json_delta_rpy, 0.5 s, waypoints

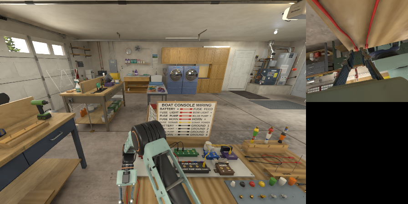R 293 262 30, -78 -7 -62, 9 -100 0, 24. Base. Camera 13 136 681, 94 1 -34, 1 -100 0

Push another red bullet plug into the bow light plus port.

{"arm": {"position": {"x": -4.2, "y": -0.6, "z": -8.9}}}
